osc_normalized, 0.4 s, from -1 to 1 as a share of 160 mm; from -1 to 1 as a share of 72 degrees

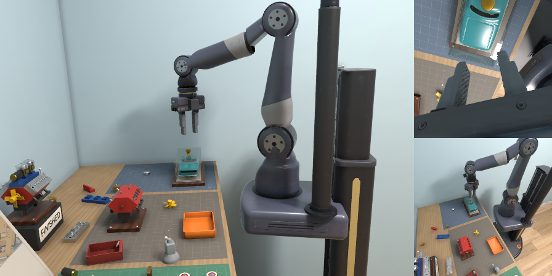R 364 -56 186, 0 0 -100, -70 -71 0, 37. Base. Camera 82 1093 426, 18 -96 -22, -98 -18 -3

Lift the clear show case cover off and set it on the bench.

[0.125, -0.284, -0.232, 0.002, 0.001, -0.376, 0.33, 0.000, 0.000, 0.000]
